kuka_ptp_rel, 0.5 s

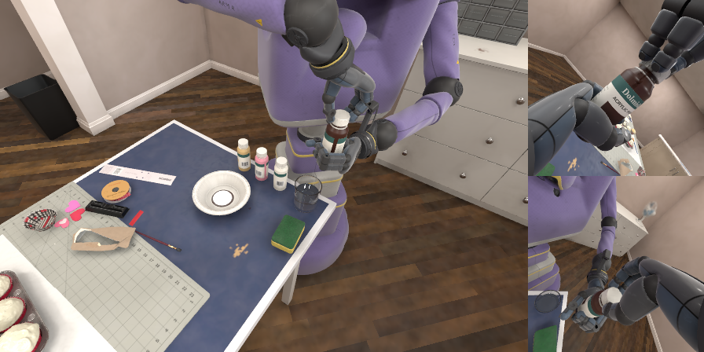R joints 113 39 -110 94 136 -59 -58, 461 -133 397, 0 -1 -100, -15 99 -1, 23, tips 17 20 106, 26 58 106, 7 58 106. L joints 42 7 -68 83 103 -1 28, 456 -174 306, -20 -98 6, -98 20 1, 0, tips 18 -17 106, 26 -33 89, 7 -33 89. Torso joints 430. Camera 870 -346 689, -68 11 -72, 16 99 1

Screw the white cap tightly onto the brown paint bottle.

R: PTP_REL {A1 19.63, A2 -1.67, A3 -22.17, A4 16.67, A5 -19.78, A6 27.25, A7 54.40}
R: GRIP(8.8)
L: PTP_REL {A1 10.10, A2 2.44, A3 -15.37, A4 1.86, A5 11.91, A6 16.18, A7 -0.01}
L: GRIP(0.0)
